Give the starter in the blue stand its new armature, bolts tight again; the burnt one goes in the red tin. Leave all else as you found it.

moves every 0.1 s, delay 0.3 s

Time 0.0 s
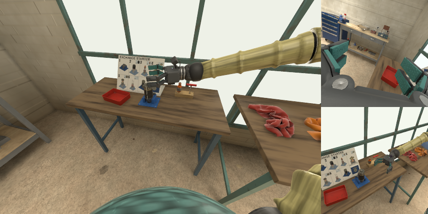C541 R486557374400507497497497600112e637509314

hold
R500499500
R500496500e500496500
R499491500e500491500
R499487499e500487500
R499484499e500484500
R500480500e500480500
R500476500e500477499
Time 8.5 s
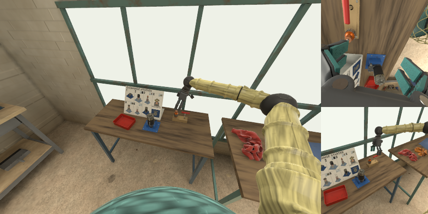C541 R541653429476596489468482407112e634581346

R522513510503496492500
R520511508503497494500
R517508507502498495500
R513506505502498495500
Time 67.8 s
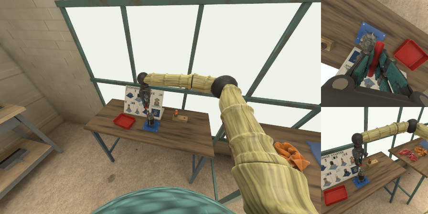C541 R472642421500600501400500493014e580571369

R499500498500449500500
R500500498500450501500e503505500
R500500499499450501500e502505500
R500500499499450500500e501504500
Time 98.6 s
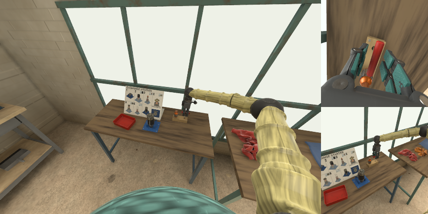C541 R561682442500600499477499403040e629590349

R477465494506500501500e507486495
R463473491510499502500e503487499
R453478490513499502500e501489500
R451480489514500502500e499493501
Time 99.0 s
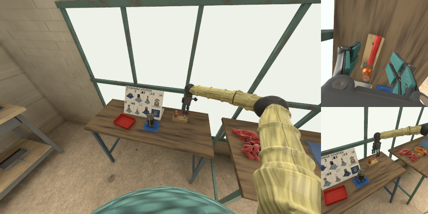C541 R559671441499600501477501403081e632586348

R450481488512500503500e493494505
R449484487510499502500e487494509
R448487488507499501500e482494512
R447492487e473496517
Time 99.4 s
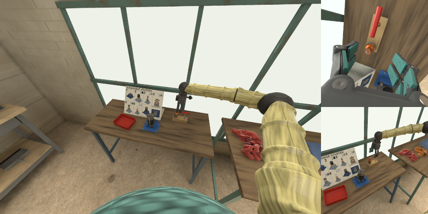C541 R541661437497598520477518404080e632581348

R447497486499500500500e468499519
R447500486495500500500e462501521
R447504486491500499500e456502522
R447509486488499498500e451505522
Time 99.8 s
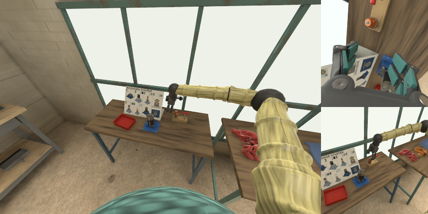C541 R519656431494595530477528407080e624579353

R449512486486499497500e449508520
R450511487486500497500e447508519
R460517489489500498500e456511513
R473523492493500499500e469516508
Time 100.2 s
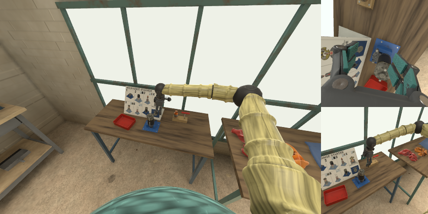C541 R496657425496598518478517404080e605580362

R488529496496500500500e485518503
R497532498e493519501
R500529500e497515500
R500523500e497512500
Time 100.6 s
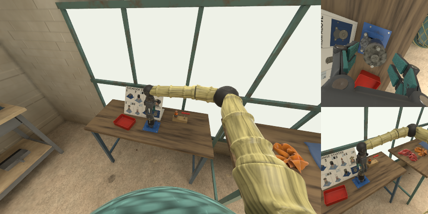C541 R479666420500600501478501402080e586586368

R500515499
hold
R500500500
hold
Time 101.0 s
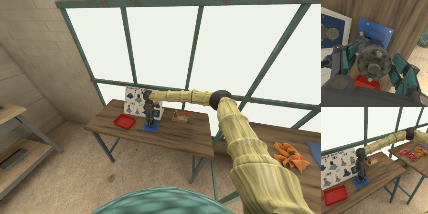C541 R478677420500600500478500402080e583592368

hold
hold
R501500501500500500460
R501500501500500500460
R500500501500500500460
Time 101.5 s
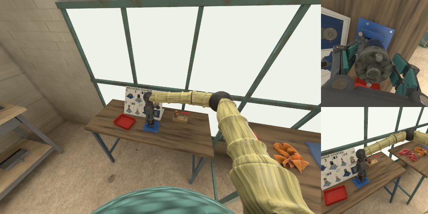C541 R478679420500600500478500402080e583593368

R500499500500500500460
R500500500500500500490
R500498500500500500490
R500496500500500500490
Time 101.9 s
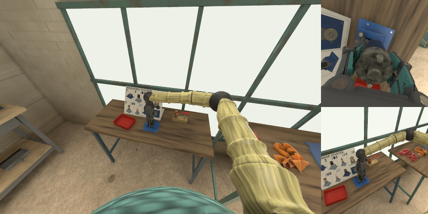C541 R479679420500600500479500402061e583593368

R499494500
R499493500
R499494499
R500496499
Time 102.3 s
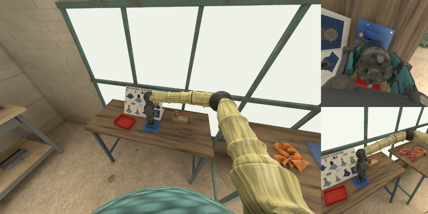C541 R479679420500600500479500402061e583592368

hold
R500496500
hold
R499491499
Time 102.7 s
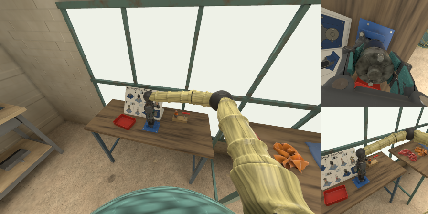C541 R479678420500600500479500402061e583591368

R500485499
R500480500e503493500
R500479500e502495500
R500477500
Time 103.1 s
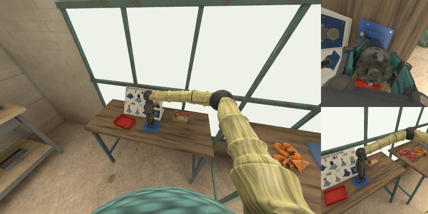C541 R478675420500600500479500402061e584591368

R500475500
R500472499
R500468499e503486500
R501467499e504486499
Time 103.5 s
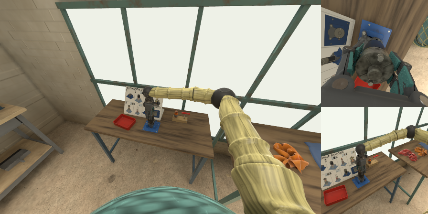C541 R478667420500600500479500402061e585587368

R504469498e505487499
R513476497
R525487494
R538496490e536496489
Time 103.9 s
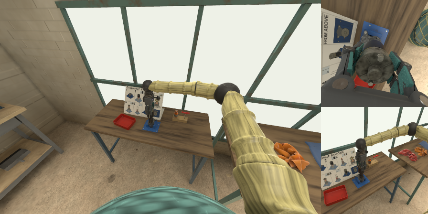C541 R479653420500600500479500402061e586580368

R546498488e542501486
R549503487e545502483
R547508488e542501482
R538521490e533509485
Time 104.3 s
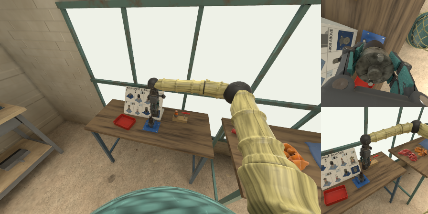C541 R492649417500600500479500402061e597576365

R527534492e522516490
R515543496500500499500e508518496
R506549498e501523499
R500548499e496524501
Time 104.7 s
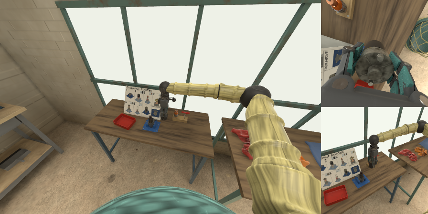C541 R510657413499600500479500402061e614579358

R499546499e495523501
R499540499e495519501
R499531499e495515501
R499519500
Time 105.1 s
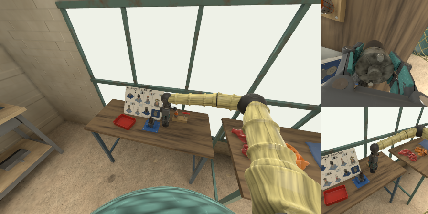C541 R513679412500600500479500402061e616589357

R500511499
R499506499
R499506499
R500504500
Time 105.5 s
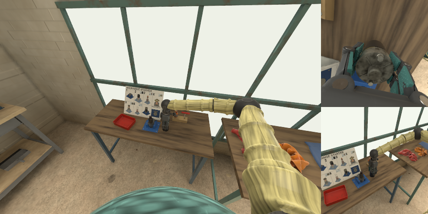C541 R513692412500600500478500402061e613596358

hold
hold
hold
R500501499500500500521
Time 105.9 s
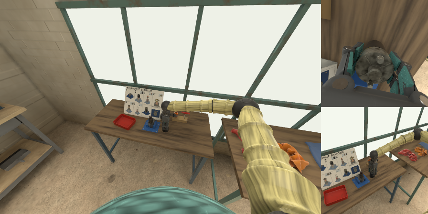C541 R513694412500600500479500402061e613597358

hold
hold
hold
R499497500
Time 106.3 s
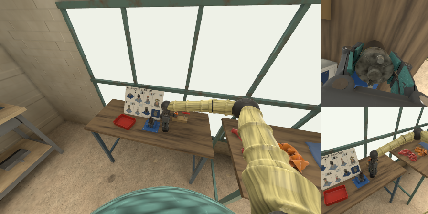C541 R513695412500600500479500402068e613597358

R499488500e503497499
R499477500e504492499
R499465500e504483500
R496457500501498499500e502478501
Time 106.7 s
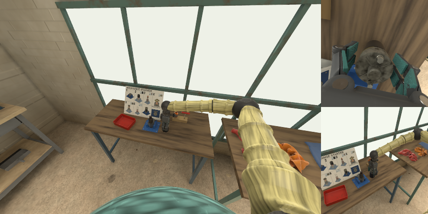C541 R513694412500600500479500402082e613597358

R491458499501494496500e493478505
R485463499501490493500e484476509
R480468499501487492500e476478512
R478471500502485491500e473480512
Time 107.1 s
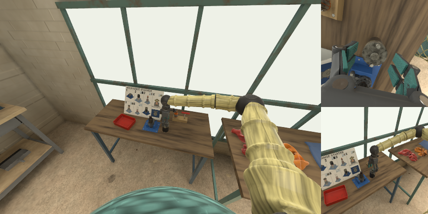C541 R512678412501600501481501402082e614591358

R477475500502484491500
R477481500502485491500
R476487499502485491500
R475491499502485490500e466489510
